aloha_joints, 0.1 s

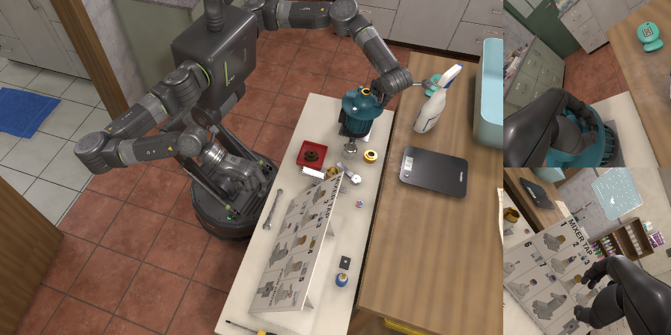R joints 110 106 -92 136 69 -51 9, 386 -392 1072, 43 -20 -88, 86 41 32, 35, tips 15 22 125, 24 72 126, 6 72 125, -10 40 66, -21 39 60. L joints 104 14 -116 54 95 -112 151, 561 229 973, 0 0 -100, 46 -89 0, 10, tips 15 -33 124, 24 -55 126, 7 -62 125, -10 -40 66, -21 -39 60. Torso joints 284. Base. Camera 708 -831 1976, -33 46 -82, 85 53 -4
[1.820, 0.250, -2.019, 0.943, 1.666, -1.951, 2.634, 0.10, 0.015, -0.033, 0.124, 0.024, -0.055, 0.126, 0.007, -0.062, 0.125, -0.010, -0.040, 0.066, -0.021, -0.039, 0.060, 1.921, 1.845, -1.599, 2.376, 1.207, -0.889, 0.161, 0.37, 0.015, 0.022, 0.125, 0.024, 0.072, 0.126, 0.006, 0.072, 0.125, -0.010, 0.040, 0.066, -0.021, 0.039, 0.060, 0.284, 0.000, 0.000, 0.000]

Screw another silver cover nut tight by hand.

[1.847, 0.290, -2.031, 1.071, 1.605, -1.890, 2.542, 0.00, 0.015, -0.037, 0.124, 0.024, -0.052, 0.124, 0.007, -0.060, 0.125, -0.010, -0.040, 0.063, -0.021, -0.039, 0.057, 1.919, 1.846, -1.601, 2.376, 1.204, -0.887, 0.162, 0.37, 0.015, 0.021, 0.125, 0.024, 0.072, 0.126, 0.006, 0.071, 0.125, -0.010, 0.040, 0.066, -0.021, 0.039, 0.060, 0.285, 0.000, 0.000, 0.000]
